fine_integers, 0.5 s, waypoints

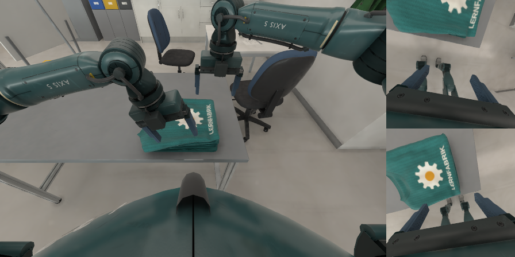R 528 -75 1079, 2 2 -100, -5 -100 -2, 110. L 357 48 1057, 2 -32 -95, -3 -95 32, 98. Base. Head 0 49. Camera 108 0 1364, 66 0 -75, 0 -100 0
52752,-7463,107887,-31216,780,-360,10982,35696,4837,105675,28189,-394,410,9800,0,0,0,6,8494

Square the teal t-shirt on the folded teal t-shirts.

52745,-7469,107890,-31222,781,-360,10982,37976,11375,103216,26069,-333,248,9000,1,3,0,-1,8489
